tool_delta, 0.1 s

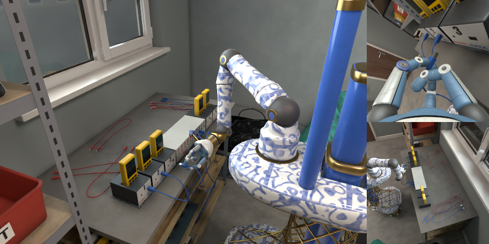R -12 668 881, -72 23 -65, 6 96 28, 12, tips 0 -4 142, -18 -10 95, -4 17 146. Base. Camera 1501, -2 47 88, 100 4 0

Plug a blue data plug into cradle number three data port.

R519519479505511507501t500517488i500500500m509474489 B500500500
